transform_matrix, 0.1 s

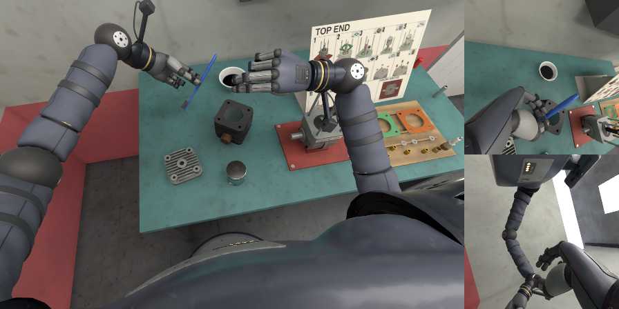R 424 -125 347, 47 81 -34, -43 55 72, 14, tips 16 34 123, 23 63 124, 6 63 124, -10 40 65, -21 39 59. L 594 -50 218, -49 -72 -49, -78 11 62, 8, tips 16 -37 123, 23 -60 124, 6 -60 124, -10 -43 56, -22 -42 51. Base. Head -16 63. Camera 111 -17 687, 43 -12 -89, -27 -96 0
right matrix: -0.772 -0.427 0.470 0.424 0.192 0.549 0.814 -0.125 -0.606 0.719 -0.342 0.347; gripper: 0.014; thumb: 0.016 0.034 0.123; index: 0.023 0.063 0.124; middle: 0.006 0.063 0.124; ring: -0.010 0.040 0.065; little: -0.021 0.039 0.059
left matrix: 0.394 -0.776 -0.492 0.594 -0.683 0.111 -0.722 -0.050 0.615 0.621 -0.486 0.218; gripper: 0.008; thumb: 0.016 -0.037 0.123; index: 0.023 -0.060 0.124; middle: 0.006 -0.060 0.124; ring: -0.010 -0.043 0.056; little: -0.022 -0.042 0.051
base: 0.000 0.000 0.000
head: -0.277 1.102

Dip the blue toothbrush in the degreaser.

right matrix: -0.773 -0.425 0.471 0.425 0.192 0.550 0.813 -0.124 -0.605 0.719 -0.344 0.347; gripper: 0.026; thumb: 0.015 0.026 0.125; index: 0.023 0.067 0.125; middle: 0.006 0.067 0.126; ring: -0.010 0.040 0.066; little: -0.021 0.039 0.060
left matrix: 0.532 -0.654 -0.537 0.568 -0.511 0.257 -0.820 -0.058 0.675 0.711 -0.197 0.272; gripper: 0.000; thumb: 0.016 -0.043 0.121; index: 0.023 -0.058 0.123; middle: 0.006 -0.058 0.123; little: -0.021 -0.041 0.051
head: -0.278 1.102
